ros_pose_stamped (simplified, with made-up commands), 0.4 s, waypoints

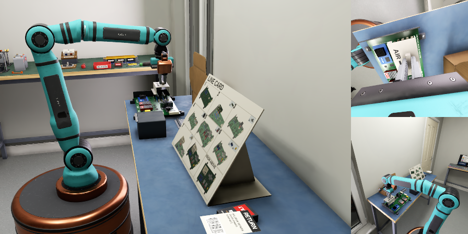R 491 153 976, 0 0 -100, 97 25 0, 11. Base. Camera 663 -1567 1422, -6 94 -35, 100 6 -2
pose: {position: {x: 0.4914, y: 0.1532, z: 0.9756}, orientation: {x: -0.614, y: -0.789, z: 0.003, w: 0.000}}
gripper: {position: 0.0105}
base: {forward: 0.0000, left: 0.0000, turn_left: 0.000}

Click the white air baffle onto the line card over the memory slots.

pose: {position: {x: 0.4931, y: 0.1565, z: 0.9694}, orientation: {x: -0.618, y: -0.786, z: 0.001, w: 0.001}}
gripper: {position: 0.0000}
base: {forward: 0.0000, left: 0.0001, turn_left: 0.000}
